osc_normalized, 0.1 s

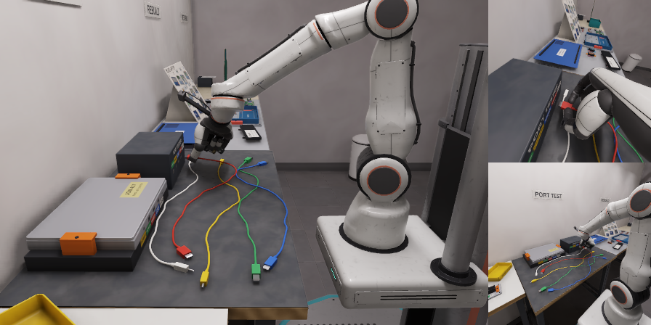R 551 -269 37, 43 -5 -90, -11 -99 1, 5, tips 25 48 155, 25 83 157, 9 64 89, -14 61 79, -31 59 72. Base. Camera 411 783 417, -2 -94 -35, -100 2 0

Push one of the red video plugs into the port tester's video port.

[0.014, -0.002, 0.005, 0.000, 0.012, 0.038, 1.00, 0.000, 0.006, 0.000, 0.000, -0.006, 0.000, 0.000, 0.000, 0.000, 0.000, 0.000, 0.000, 0.000, 0.000, 0.000, 0.000, 0.000, 0.000]
